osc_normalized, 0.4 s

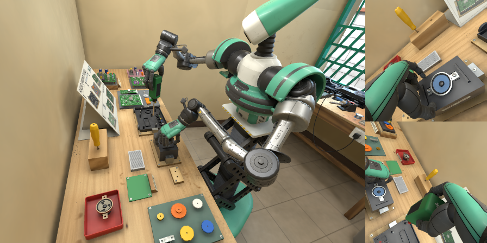R 448 -163 284, 0 0 -100, 82 57 0, 36, tips 16 19 124, 23 70 125, 8 70 124, -10 43 56, -22 42 51. L 425 19 83, 1 -1 -100, -100 1 -1, 40, tips 15 -10 120, 15 -87 121, 6 -43 74, -10 -40 66, -21 -39 60. Base. Camera 634 612 630, -34 -76 -55, -93 34 12

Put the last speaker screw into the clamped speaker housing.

[0.000, 0.000, 0.000, 0.000, 0.000, 0.000, 0.57, 0.000, 0.000, 0.000, 0.000, 0.000, 0.000, 0.000, 0.000, 0.000, 0.000, 0.000, 0.000, 0.000, 0.000, 0.000, 0.023, 0.004, 0.142, -0.039, -0.008, 0.000, 0.03, 0.009, -0.001, -0.008, 0.000, 0.000, 0.000, 0.000, 0.000, 0.000, 0.000, 0.000, 0.000, 0.000, 0.000, 0.000, 0.000, 0.000, 0.000]
